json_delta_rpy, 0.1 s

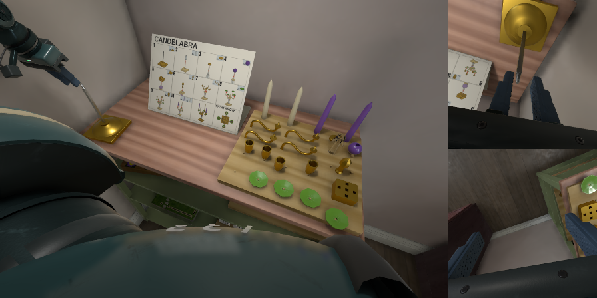R 394 -336 296, 0 0 -100, 0 100 0, 110. L 327 721 225, 34 9 -94, -25 97 0, 24. Base. Head 31 50. Camera 96 39 549, 56 33 -76, 51 -86 0

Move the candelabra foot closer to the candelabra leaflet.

{"left": {"position": {"x": 2.0, "y": 0.8, "z": -5.2}}}
